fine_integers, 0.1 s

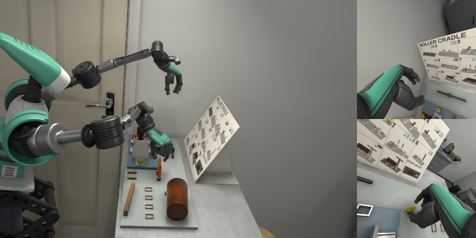R 567 -181 943, -1 0 -100, 79 -61 0, 16, tips 15 25 124, 15 69 125, 6 43 74, -10 40 66, -21 39 60. L 684 32 1164, 0 0 -100, -90 -43 0, 37, tips 15 -21 124, 24 -73 125, 6 -73 125, -10 -40 66, -22 -39 59. Base. Camera 31 -1465 1648, 40 85 -35, 92 -39 10
56690,-18066,94281,28207,13825,-112,1579,1519,2518,12408,1508,6866,12533,604,4329,7410,-988,3995,6613,-2146,3895,5976,68447,3246,116384,-26504,16800,28,3721,1500,-2061,12430,2385,-7272,12510,644,-7293,12541,-964,-3999,6609,-2151,-3928,5927,0,0,0

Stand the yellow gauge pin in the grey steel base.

56728,-18075,92934,28193,13812,-84,1598,1529,2513,12405,1558,6918,12549,593,4321,7474,-992,3999,6680,-2101,3901,6049,68440,3249,116389,-26505,16801,33,3733,1565,-2098,12430,2381,-7291,12505,647,-7298,12538,-967,-4001,6623,-2134,-3928,5929,7,9,5
